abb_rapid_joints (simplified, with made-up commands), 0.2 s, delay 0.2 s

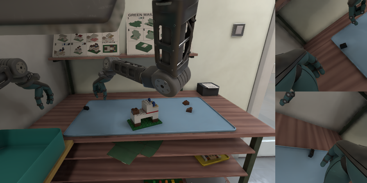R joints 22 13 -42 89 32 -61 -13, 508 7 102, -1 -1 -100, 61 79 -1, 32, tips 15 15 124, 15 79 125, 6 44 74, -10 41 66. L joints -24 6 1 129 6 -67 0, 386 246 127, 0 0 -100, -100 5 0, 43, tips 15 -18 124, 24 -76 125, 7 -76 125, -10 -40 66. Torso joints 479. Base. Camera -257 -168 399, 94 -5 -34, -6 -100 -3
T_ROB_R: MoveAbsJ [22.1,13.4,-42.0,89.0,32.4,-61.2,-13.3], v10, fine, tool0;
T_ROB_R: g_MoveTo 31.5;
T_ROB_R: Set_thumb [14.8,14.8,124.2];
T_ROB_R: Set_index [14.9,78.9,125.5];
T_ROB_R: Set_middle [6.2,43.8,74.3];
T_ROB_R: Set_ring [-10.0,40.5,66.0];
T_ROB_L: MoveAbsJ [-24.4,5.8,0.9,128.7,5.7,-67.4,0.2], v10, fine, tool0;
T_ROB_L: g_MoveTo 43.1;
T_ROB_L: Set_thumb [15.1,-17.9,124.2];
T_ROB_L: Set_index [23.6,-75.8,125.5];
T_ROB_L: Set_middle [6.5,-76.2,125.2];
T_ROB_L: Set_ring [-9.9,-40.5,65.7];
Set_torso [479.1];
Set_base [0.0,0.0,0.0];

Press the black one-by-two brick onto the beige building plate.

T_ROB_R: MoveAbsJ [33.4,1.0,-48.6,64.1,39.2,-53.3,-24.4], v500, fine, tool0;
T_ROB_R: g_MoveTo 31.7;
T_ROB_R: Set_thumb [15.0,14.1,124.1];
T_ROB_R: Set_middle [6.1,44.0,74.1];
T_ROB_R: Set_ring [-10.0,40.0,65.3];
T_ROB_L: MoveAbsJ [-24.4,5.8,0.9,128.7,5.8,-67.5,0.2], v10, fine, tool0;
T_ROB_L: g_MoveTo 42.9;
T_ROB_L: Set_thumb [15.0,-18.1,124.2];
T_ROB_L: Set_index [22.8,-75.9,125.4];
T_ROB_L: Set_ring [-9.9,-40.4,65.8];
Set_base [-0.2,0.0,0.0];
